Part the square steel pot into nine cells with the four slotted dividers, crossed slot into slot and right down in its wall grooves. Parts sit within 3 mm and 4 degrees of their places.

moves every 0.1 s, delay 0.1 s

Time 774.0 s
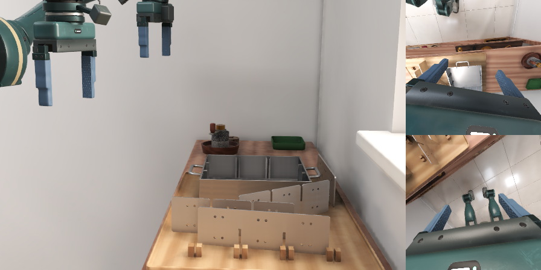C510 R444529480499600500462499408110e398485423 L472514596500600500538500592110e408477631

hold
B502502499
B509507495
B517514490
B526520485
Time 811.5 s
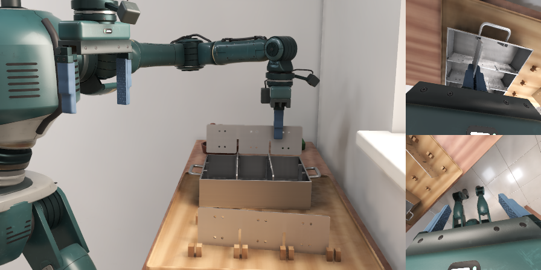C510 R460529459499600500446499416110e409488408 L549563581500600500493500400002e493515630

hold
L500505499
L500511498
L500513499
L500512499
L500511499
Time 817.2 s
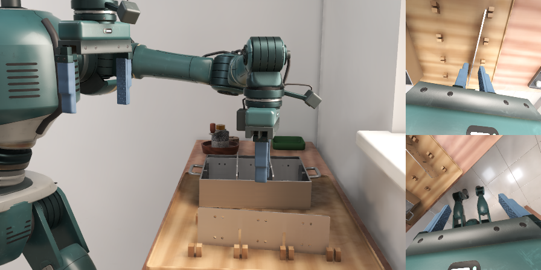C510 R460529459499600500446499416110e409488408 L529563484500600500478500403023e518523557

L500524498500499500500
L500531498
L501531498500499500500
L500529499
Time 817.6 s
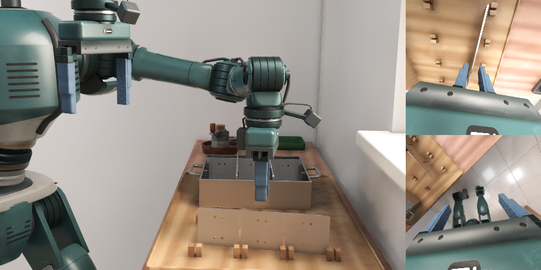C510 R460529459499600500446499416110e409488408 L529575484500600500479500402023e517528557

L500526500
L500522500
L500517500
L500510500
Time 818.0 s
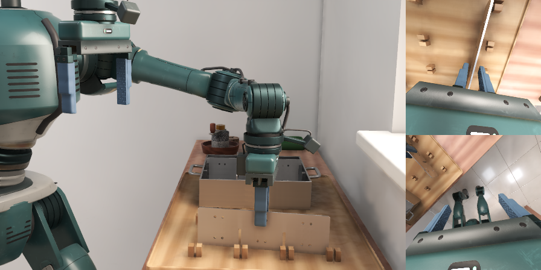C510 R460529459499600500446499416110e409488408 L529585484500600500479500402023e516533557

hold
hold
hold
L500500500499500500476
hold
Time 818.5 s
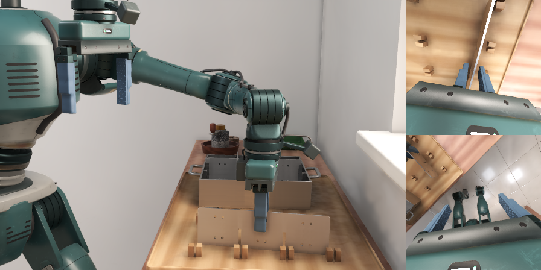C510 R460529459499600500446499416110e409488408 L529586483500600500479500402021e516533557

L500500500
hold
hold
hold
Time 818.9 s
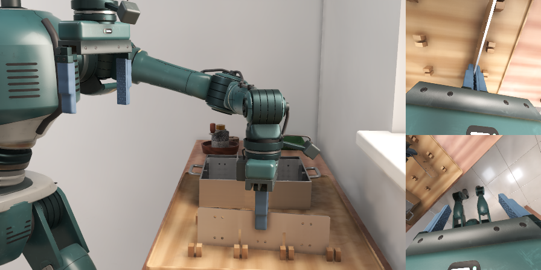C510 R460529459499600500446499416110e409488408 L529586483500600499479499402002e516533558

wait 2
L500488500
L500475501
L500461502
L500453507501499500500
